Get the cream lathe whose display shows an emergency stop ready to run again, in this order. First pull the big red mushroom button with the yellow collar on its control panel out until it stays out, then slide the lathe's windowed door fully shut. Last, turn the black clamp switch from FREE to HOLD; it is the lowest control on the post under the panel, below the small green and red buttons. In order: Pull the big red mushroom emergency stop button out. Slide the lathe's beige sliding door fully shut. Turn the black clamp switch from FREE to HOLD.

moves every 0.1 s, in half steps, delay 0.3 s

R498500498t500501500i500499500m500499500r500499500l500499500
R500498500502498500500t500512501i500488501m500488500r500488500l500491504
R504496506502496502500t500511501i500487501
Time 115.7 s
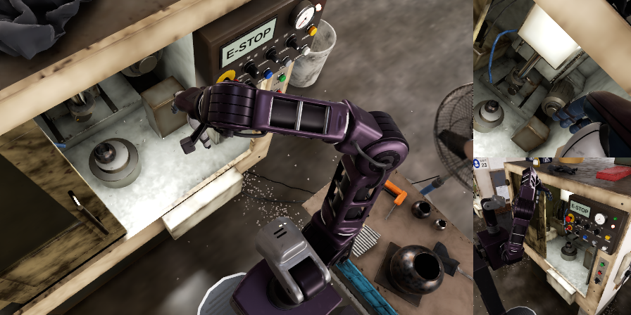C565 R486660339500600500437500578081t513490603i518589604m503590605r489590602l476588586e565639321

R512490514506492506500t500507500i500494500m500489500r500490500l500493504
R525484523508488510500t500504500i500497500
R535476533514484514500t500511501i500494501e553522537
R543472541520482518500t500503500i500499500e563532547
R547470545526484521500t500499500e571538548
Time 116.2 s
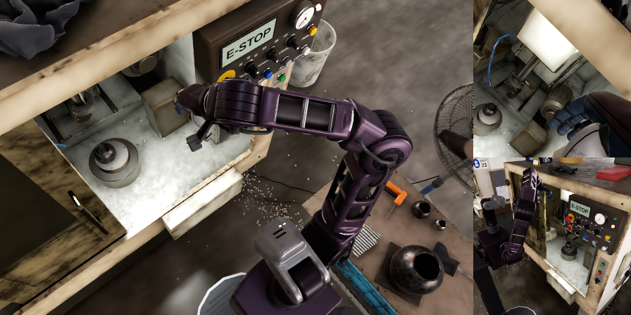C565 R488659341497600503434496575064t513500604i518577605m503577605r490577602l476579590e567640322

R547472543529486525500e573542544
R543472535529490527500t500498500e569546538
R539474529531492527500e563548535
R537476527531494527500i500499500e559550533
R535478525531496527500e551554537
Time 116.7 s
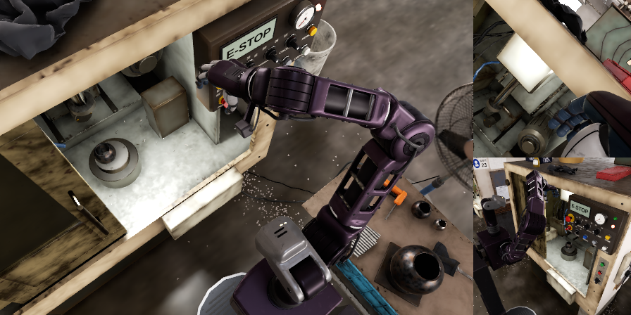C565 R498652353478596520428471563060t513503605i518576605m503575605r490576602l476578591e583647332

R533480523529498527500e543560541
R533482523529500527500e535562541
R530484521529502529500e531562539
R528484519531502529500e527564537
R526484515531502529500e523564536
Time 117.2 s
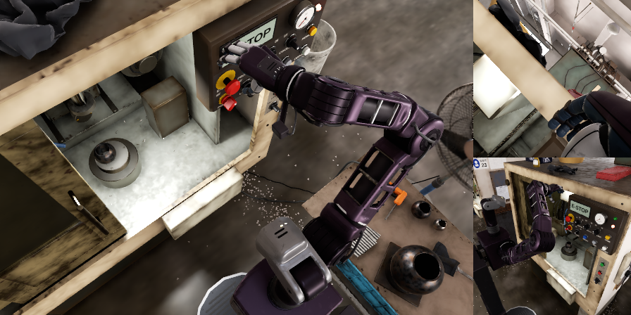C565 R507646360456580542437440548060t513503605i518575605m503575605r490576602l476578591e596660341

R526486515529504529500e519562532
R524486515527504529500e519560528
R524486515529506529500e520556518
R522488514529506529500
R522488514527506527500
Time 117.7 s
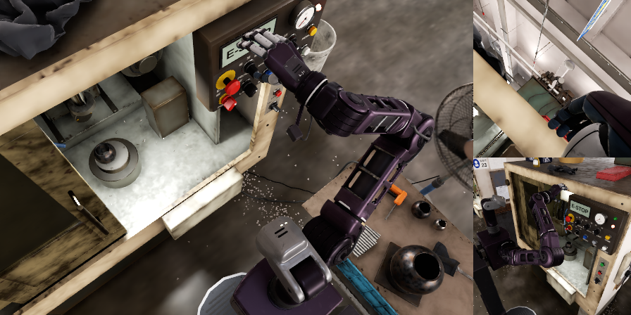C565 R514641366440553560456416531060t513503605i518575605m503575605r490576602l476578591e602675350

R520490512525504525500
R516490510520502522500
R510494506514502516500
R504496504510502510500
R500498500
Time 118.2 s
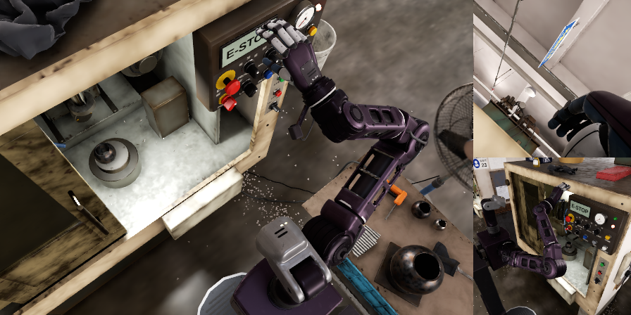C565 R520637370434523571479403512060t513503605i518575605m503575605r490576602l476578591e607687353

R498498498502500502500
hold
hold
hold
hold
R496500498
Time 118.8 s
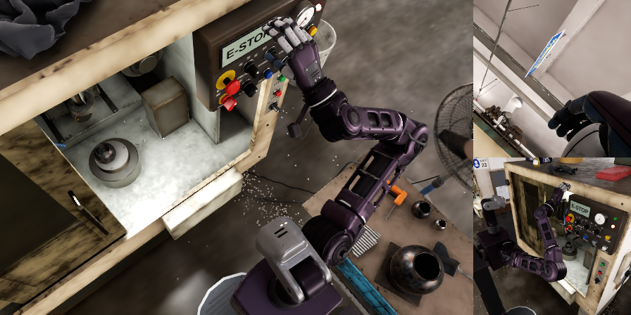C565 R522636371433514573486401506060t513503605i518575605m503575605r490576602l476578591e608690353

R494500498
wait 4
R498506496
R496518496e504520498
R496532498e502534498
R498542498e502548500
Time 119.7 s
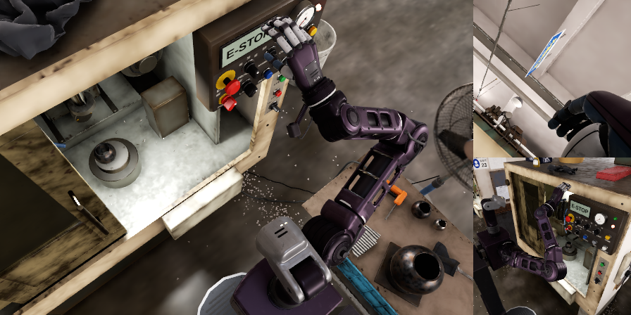C565 R521636371433514573486401506060t513503605i518575605m503575605r490576602l476578591e608690354

R498552498e504554500
R498560498e506558500
R496552498e504552500
R496544498e502546500
R496542496e502546500
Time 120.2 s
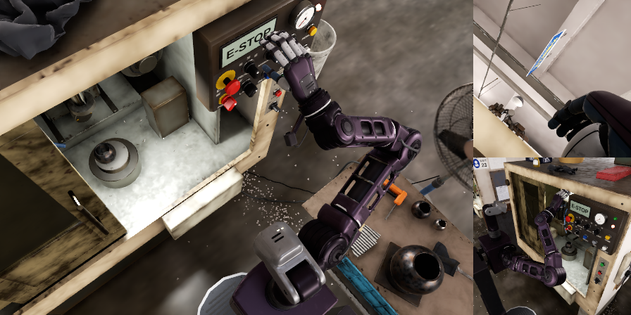C565 R522646371433514573486401506060t513503605i518575605m503575605r490576602l476578591e609698353

R496542496e502546500
R498544498e502548498
R498544498e502548498
R498548498e502552500
R496548498e502550500
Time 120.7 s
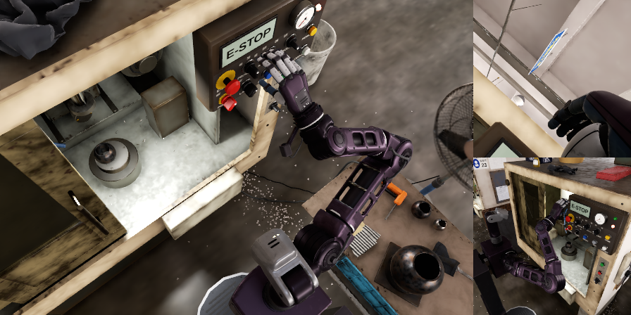C565 R521658371433514573486401506060t513503605i518575605m503575605r490576602l476578591e609710353

R496548498e502550500
R498544498e502550498
R498546498e502550500
R498544498e502548500
R498540498e502544500
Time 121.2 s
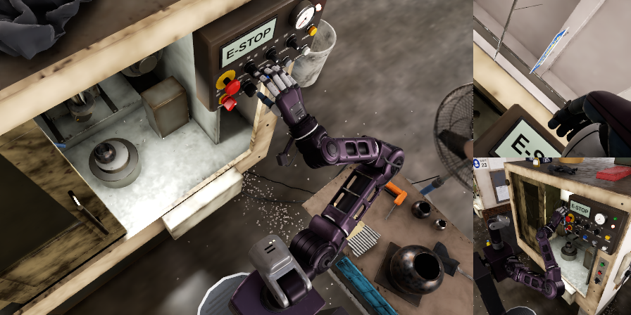C565 R521670371433514573486401506060t513503605i518575605m503575605r490576602l476578591e609721353

R498530498e500538498
R496518498e498524498
hold
hold
hold
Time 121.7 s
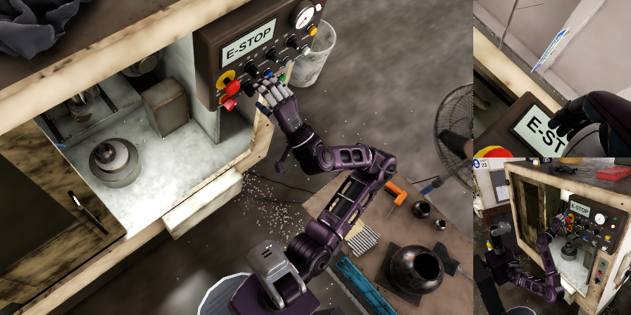C565 R522679371433514573486401506060t513503605i518575605m503575605r490576602l476578591e609732353

hold
hold
R492502500
R484504504
R470506515
R456508523
